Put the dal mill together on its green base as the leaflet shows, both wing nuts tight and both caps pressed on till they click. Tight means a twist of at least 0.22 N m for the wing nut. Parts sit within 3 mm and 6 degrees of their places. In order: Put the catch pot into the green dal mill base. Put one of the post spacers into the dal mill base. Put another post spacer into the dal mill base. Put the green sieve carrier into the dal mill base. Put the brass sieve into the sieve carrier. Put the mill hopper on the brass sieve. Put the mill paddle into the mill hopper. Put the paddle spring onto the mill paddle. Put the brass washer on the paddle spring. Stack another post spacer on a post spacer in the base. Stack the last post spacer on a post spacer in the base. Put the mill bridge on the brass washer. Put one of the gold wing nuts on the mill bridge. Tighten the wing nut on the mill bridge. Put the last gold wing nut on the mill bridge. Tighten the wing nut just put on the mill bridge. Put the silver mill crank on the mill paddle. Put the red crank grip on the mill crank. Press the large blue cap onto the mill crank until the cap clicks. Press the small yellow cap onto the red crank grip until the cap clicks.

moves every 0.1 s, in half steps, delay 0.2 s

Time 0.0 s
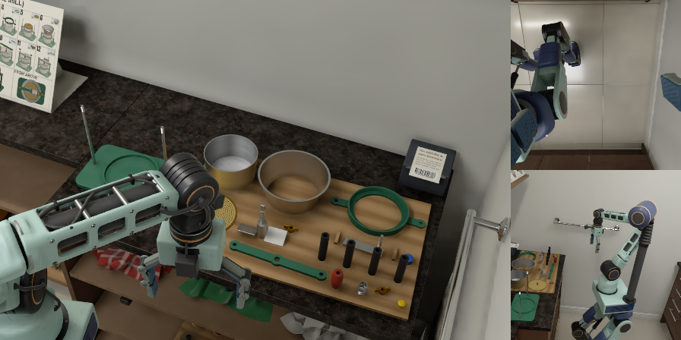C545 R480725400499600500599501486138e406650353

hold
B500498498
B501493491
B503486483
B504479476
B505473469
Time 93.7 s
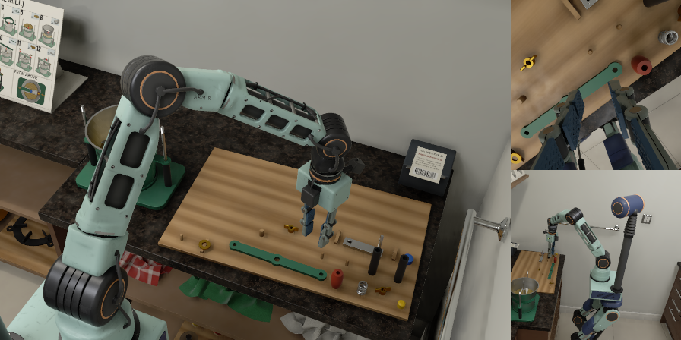C545 R542763465499600500570501429034e463653453

R578538448500508498500e568546500
R566534458502508498500e556542497
R553530468500506498500
R534524478500504498500
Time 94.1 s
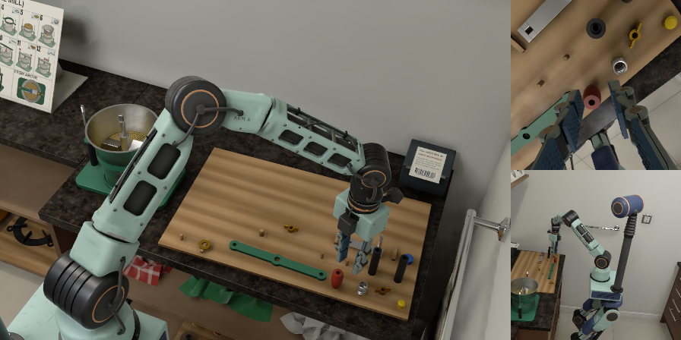C545 R560771453499600499565500424034e479663453

R517518490
R507510495
hold
hold
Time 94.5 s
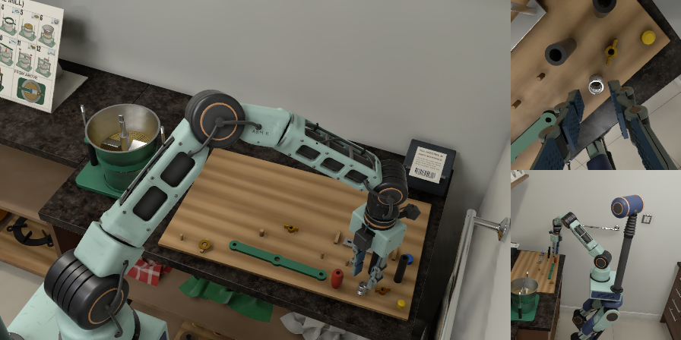C545 R567775449499600500563500423034e487669452

hold
R500516502
R500532502500500498500
R500534502
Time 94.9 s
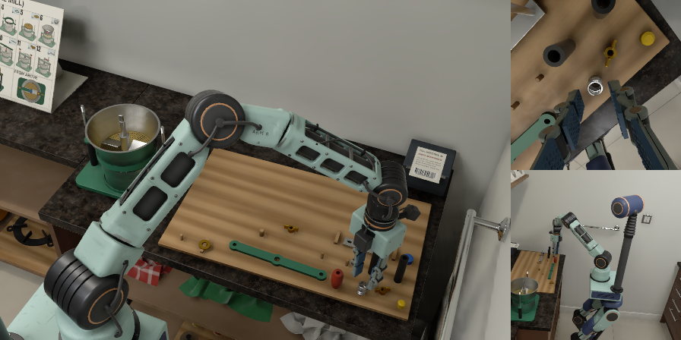C545 R567776449500600500563500423034e487669452

R500526500
R500518500
R500512500
hold
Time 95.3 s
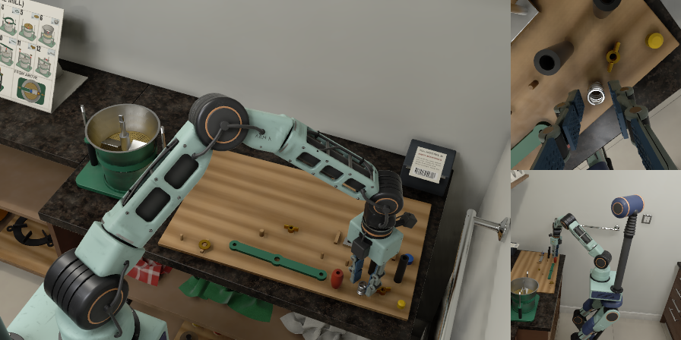C545 R567783449500600499563499423034e489671453

hold
R500498500502500500466
hold
hold
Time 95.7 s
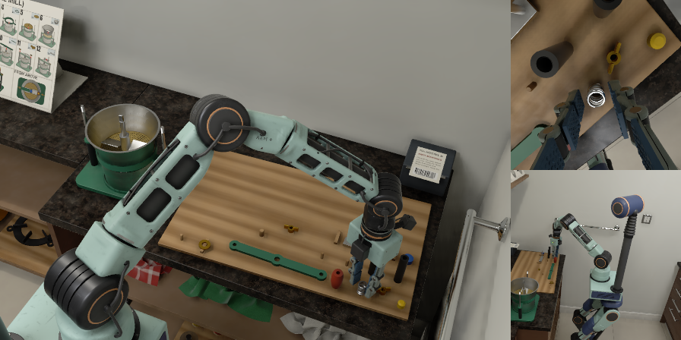C545 R567784449500600500563500423033e489672453

hold
hold
hold
R500482500
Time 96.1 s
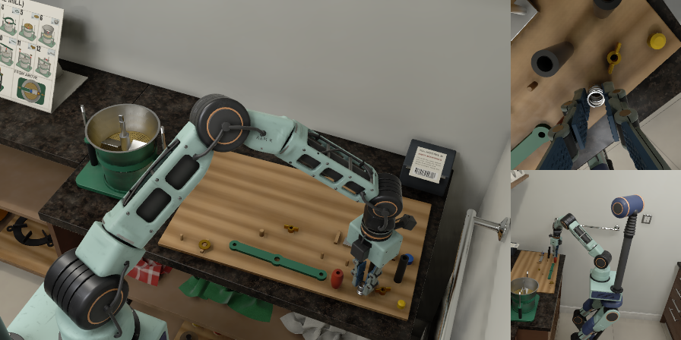C545 R567783449500600500563500423019e489672453

R498462502
R489442507498498500500
R476432517
R453434530498494502500e449462508
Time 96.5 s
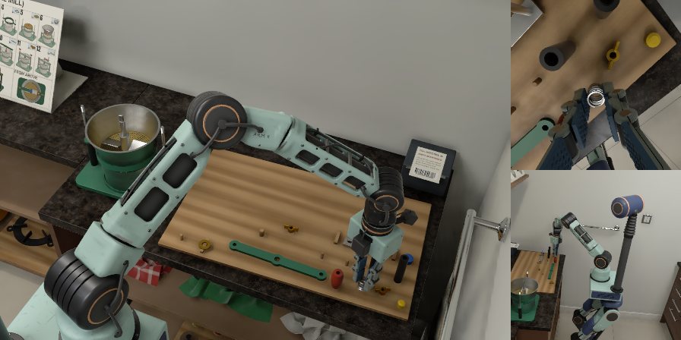C545 R566778450500600500563500423019e488670452

R433442542496492504500
R418454554496490504500
R414464557496490504500
R414470557496492504500
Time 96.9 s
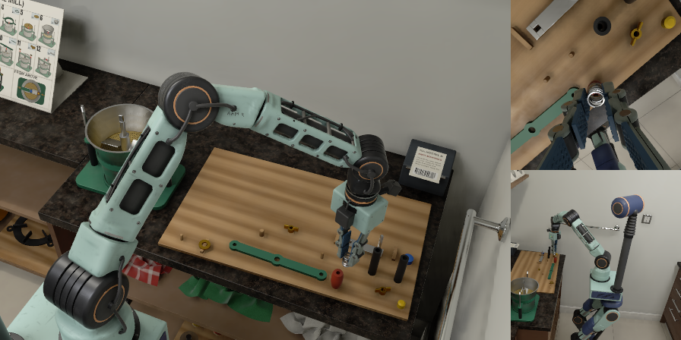C545 R555764457499600499567499426019e477661453

R412470559496492504500
R412470557496490504500e436474502
R414470557496490504500
R412472557496490504500
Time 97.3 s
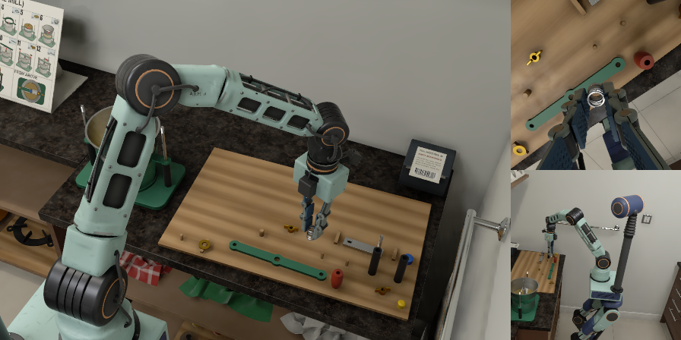C545 R535757470498600496572499431019e461652453

R414472557496492504500
R414470557498492504500
R412470557496490504500
R412470557496490504500e455490493
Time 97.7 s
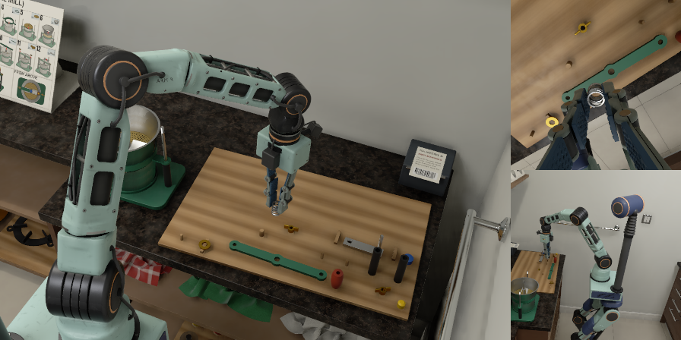C545 R516751482496600494577499436019e448647451

R414472557496492504500e457494495
R414472557498492504500e463496494
R414470557498490502500
R412470557496490502500
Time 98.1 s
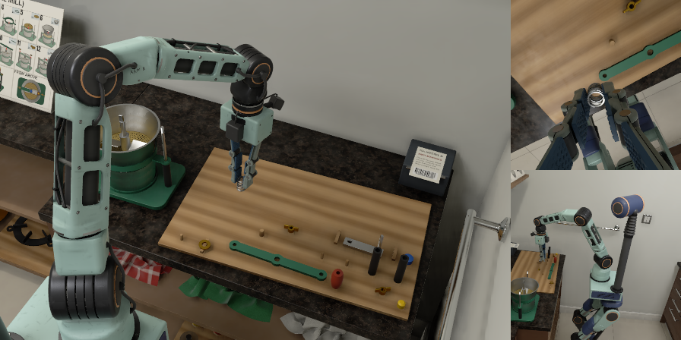C545 R497744494494599491581499442019e438644449

R412472557496492504500
R412472557496492504500
R412472557496490502500
R412472557496490502500
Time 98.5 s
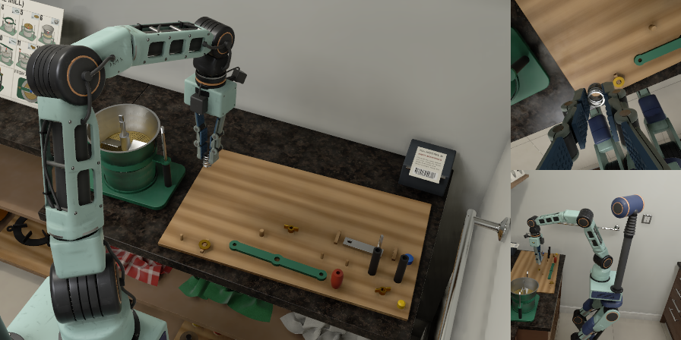C545 R477738506493599488585499447019e431644448

R412472557496492504500
R414470557498492504500e473520525
R412472557498490502500
R410472557496490502500
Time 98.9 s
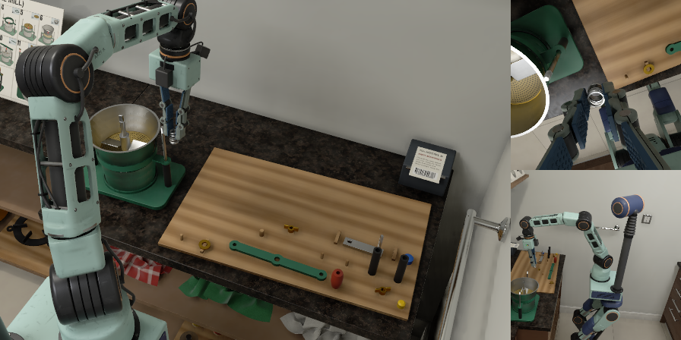C545 R458731519493599484589499454019e425646452

R414474557496492502500
R418480554498492504500
R423490549498492502500
R438508540498494502500
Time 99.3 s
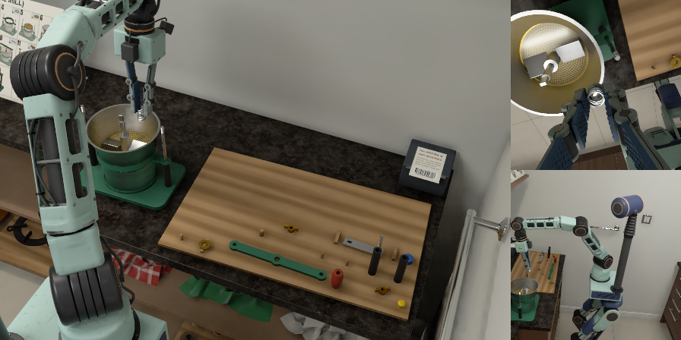C545 R439725531493598481592499460019e420653459

R455522529498496502500
R478524517
R493520505
R500512500
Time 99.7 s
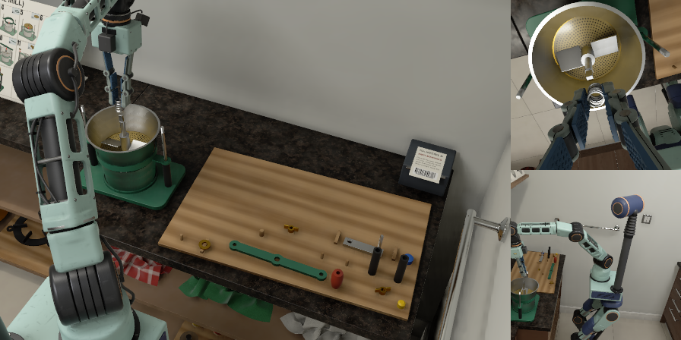C545 R427727539493598479593499464019e417660466

hold
R500500500
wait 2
R500504500
R500508500498500500500
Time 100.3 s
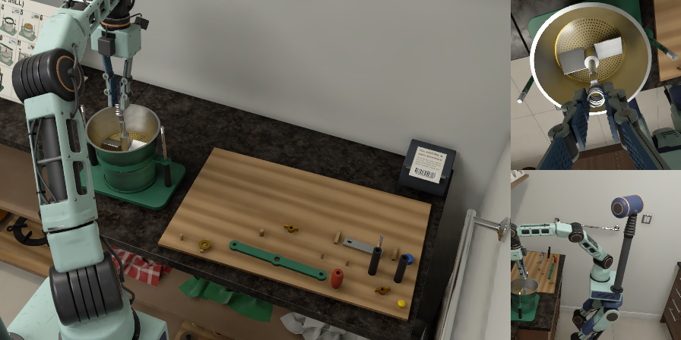C545 R426729539493598480593499464019e416661467

R498510500
R500510500
R500510500
R500510500
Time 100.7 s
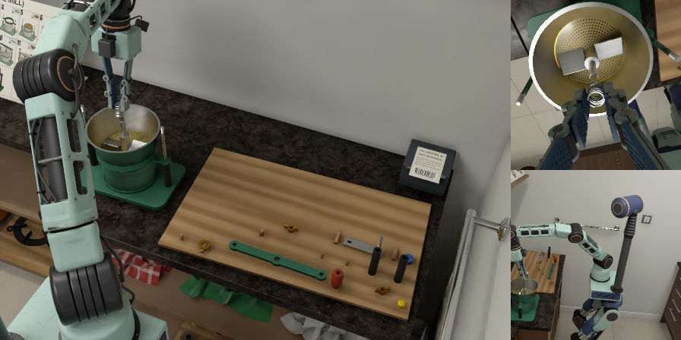C545 R426731539493597479593499464019e416661467

R500514500
R500500502
R500500502
hold
